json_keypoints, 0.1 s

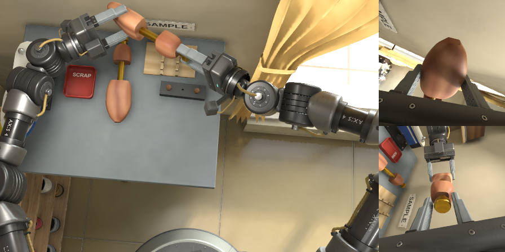R 644 -118 301, 71 67 -23, 15 17 97, 36. L 772 1 261, 27 -96 3, 23 10 97, 70. Base. Camera 255 -38 1286, 22 -6 -97, -20 -98 1
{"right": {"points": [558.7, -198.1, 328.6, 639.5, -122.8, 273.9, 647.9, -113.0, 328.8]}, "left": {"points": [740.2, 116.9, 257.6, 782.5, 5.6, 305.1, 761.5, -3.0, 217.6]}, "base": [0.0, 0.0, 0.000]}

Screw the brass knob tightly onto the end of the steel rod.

{"right": {"points": [558.0, -198.0, 329.4, 641.4, -119.5, 292.2, 644.5, -116.0, 312.0]}, "left": {"points": [739.4, 117.0, 258.3, 780.9, 5.5, 301.6, 761.7, -2.8, 223.9]}}
